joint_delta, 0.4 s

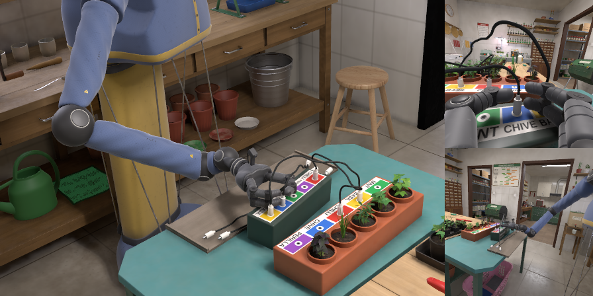R joints 26 56 -74 103 72 -38 129, 799 -502 902, 93 -37 -3, -37 -93 1, 18, tips 0 -21 158, 15 19 160, -15 19 160. Torso joints 792. Base. Camera 1501 -1843 1878, -49 73 -47, 85 52 -7

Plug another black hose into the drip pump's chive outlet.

R500500500501500500499487t500507500i500492500m500495500
